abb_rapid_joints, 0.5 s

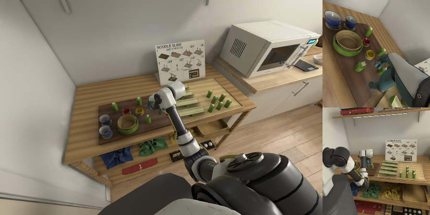R joints 18 12 114 24 -93 -12, 495 -239 902, 0 0 -100, 93 37 0, 50, tips 15 14 125, 23 79 125, 6 79 125, -10 40 66, -22 39 59. Torso joints 352. Base. Head -29 47. Camera 77 -41 1451, 57 -33 -75, -48 -88 2
MoveAbsJ [17.7,11.7,113.6,23.6,-92.8,-12.1], vmax, fine, tool0;
g_MoveTo 50.1;
Set_thumb [15.0,14.3,124.7];
Set_index [23.3,79.3,125.5];
Set_middle [6.0,79.4,125.3];
Set_ring [-10.0,40.5,66.1];
Set_little [-21.6,38.6,59.4];
Set_torso [352.0];
Set_base [0.0,0.0,0.0];
Set_head [-28.6,46.9];

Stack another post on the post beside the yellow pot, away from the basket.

MoveAbsJ [11.9,28.9,112.7,25.3,-83.2,11.1], vmax, fine, tool0;
g_MoveTo 50.0;
Set_thumb [14.8,13.7,124.6];
Set_index [23.3,79.2,125.5];
Set_middle [5.9,80.1,125.2];
Set_ring [-10.0,40.4,66.2];
Set_little [-21.3,38.7,59.5];
Set_base [0.0,-0.1,0.0];
